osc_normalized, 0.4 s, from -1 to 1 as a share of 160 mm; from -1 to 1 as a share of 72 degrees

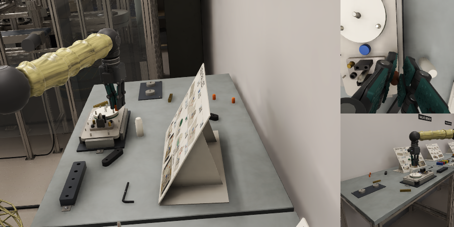R 672 -395 127, 1 -1 -100, 67 -74 1, 13. Base. Camera 227 -1653 672, 42 80 -42, 86 -50 -8

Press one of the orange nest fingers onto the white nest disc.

[0.068, 0.420, -0.096, 0.002, 0.000, 0.000, 1.00, 0.000, 0.000, -0.001]
